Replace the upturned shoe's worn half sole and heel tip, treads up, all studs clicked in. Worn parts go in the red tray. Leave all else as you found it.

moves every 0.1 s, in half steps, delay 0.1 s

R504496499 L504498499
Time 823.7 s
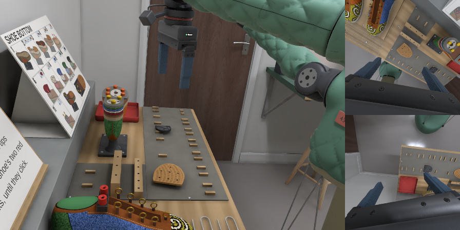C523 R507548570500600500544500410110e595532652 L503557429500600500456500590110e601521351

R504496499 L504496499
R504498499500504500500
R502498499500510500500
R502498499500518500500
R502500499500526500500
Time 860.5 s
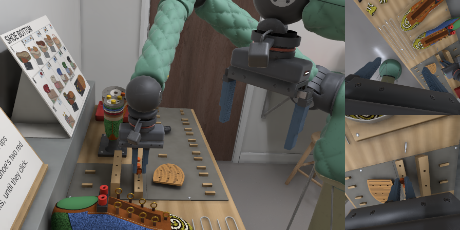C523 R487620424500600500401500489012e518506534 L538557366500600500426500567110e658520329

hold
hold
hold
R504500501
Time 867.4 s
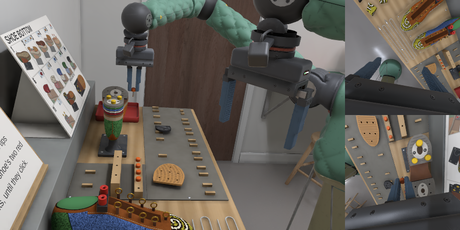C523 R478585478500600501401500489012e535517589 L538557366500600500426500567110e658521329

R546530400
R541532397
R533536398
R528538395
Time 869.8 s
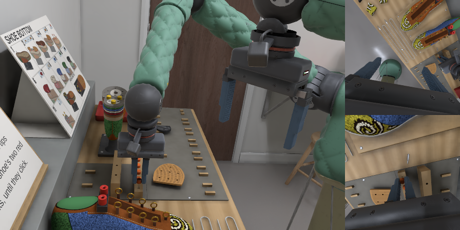C523 R488623416500600500401500489012e514510527 L538556366500600500426500567110e658520329

hold
hold
hold
R504508501
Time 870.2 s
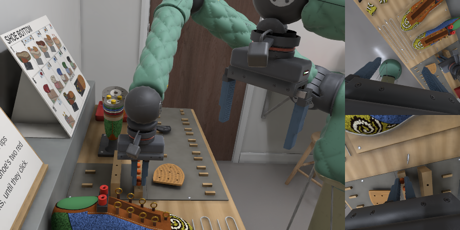C523 R488624416500600500401500489012e514511527 L538556366500600500426500567110e658520329

R504518501501500502512
hold
R502502499
hold
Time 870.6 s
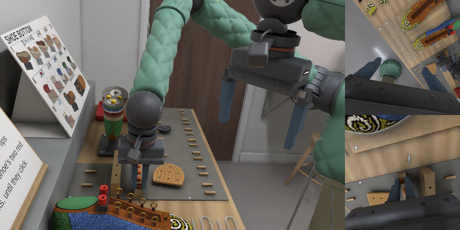C523 R488627416500600500401500489012e514511526 L538557366500600500426500567110e658520329

hold
hold
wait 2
R503494501
R503476501
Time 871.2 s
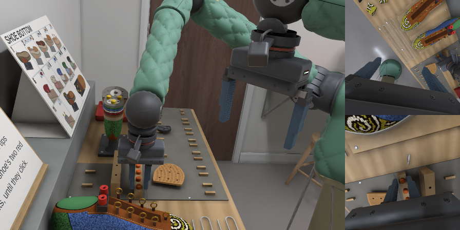C523 R488627416500600500401500489024e514511526 L538556366500600500426500567110e658520329

R503452503
R500422508
R498400515e513484527
R492392530e513488540
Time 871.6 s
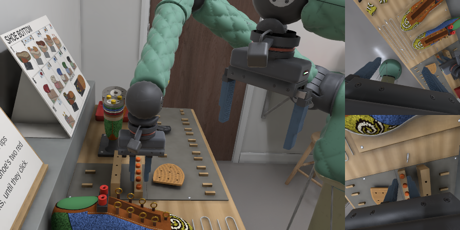C523 R488616417500600500401500489024e517507532 L538556366500600500426500568110e658520329

R487396544
R481404560
R476414572500500500540
R474428584500500500540
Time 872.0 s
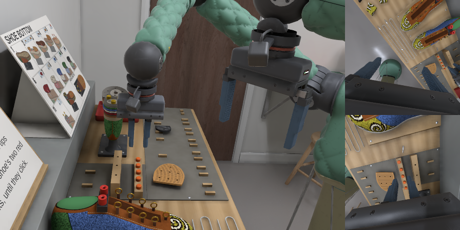C523 R484596427500600500401500489024e521505547 L538556366500600500426500568110e658520329

R470438591502500499540
R468450598502500499540
R466458601502500499537e506538573
R467470602
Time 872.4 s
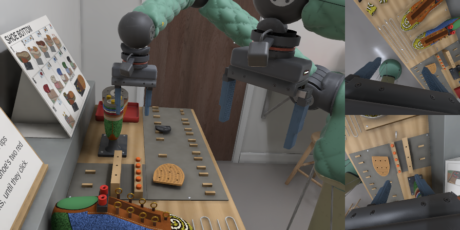C523 R477584446500600499401500489068e525510566 L538556366500600500426500567110e658520329

R464476607
R465486609
R464492607
R464500607
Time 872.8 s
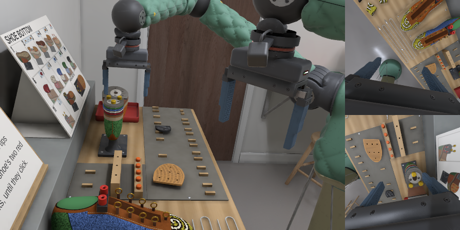C523 R470580468500600499401500489102e528523584 L538556366500600500426500567110e658521328

R466506605
R465516603e503590556
R466524601e501598550
R476534583e499590536
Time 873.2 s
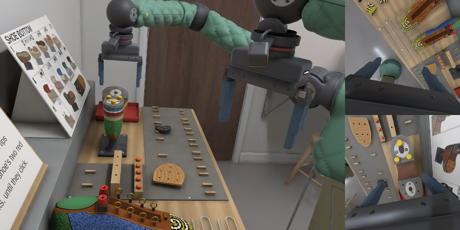C523 R462583490500600499401500489102e530543598 L538556366500600500426500567110e658521328

R484538564e500576525
R493542544e503546518
R499540523e506496506
R504530511e506468498
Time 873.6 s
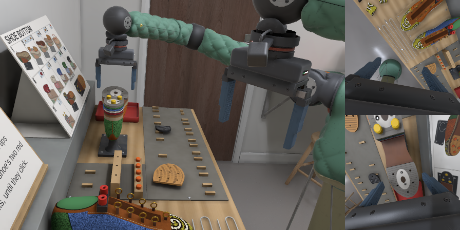C523 R458592501500600499401500489102e531554603 L537557366500600500426500567110e658521328

R506514505
hold
hold
hold
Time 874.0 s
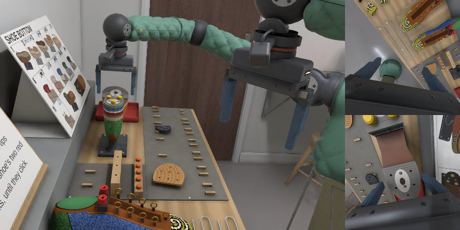C523 R458595501500600500401500489102e532551604 L538556366500600500426500567110e658521329

R503498503
R505498503500498500460
R505498503500498500460
R505496503500500500460
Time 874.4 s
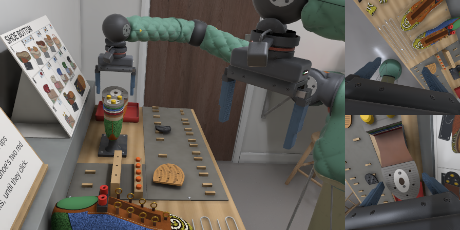C523 R457595501500600500401500488102e532551604 L538556366500600500426500567110e658521328

R505496503501502502460
R505496503501500502490
R505498503500500500490
R505494503500500500490
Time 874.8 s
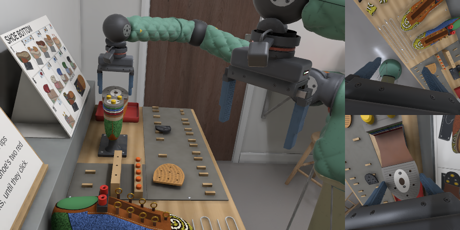C523 R457595501500600500401500488088e532551604 L538556366500600500426500567110e658521328

R505482503
R504466505
R503452518498494501500
R504446534498486501500
